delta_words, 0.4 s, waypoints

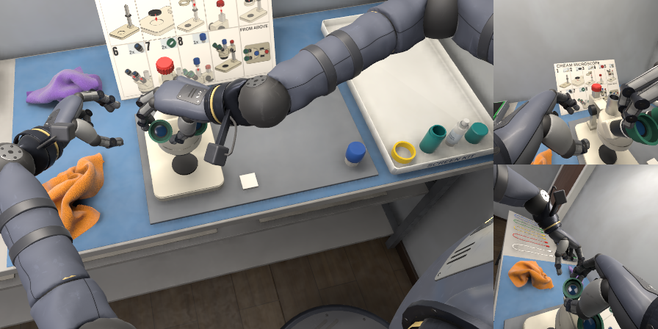R -136 598 429, -40 91 11, -83 -41 37, 35, tips 15 21 124, 24 71 125, 7 71 125, -10 43 56, -22 42 51. L -234 636 469, 57 75 34, 25 24 -94, 56, tips 15 -11 124, 24 -82 126, 6 -83 126, -10 -40 66, -21 -39 60. Base. Camera 1671, 2 86 52, 100 -2 0

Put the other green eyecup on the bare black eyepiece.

R right 0 tipaway 0 open 10t500494500i500507500m500506500r500500501l501500500 L open 1t500501500i500499500m501500500r500500500l500499499 B500500500
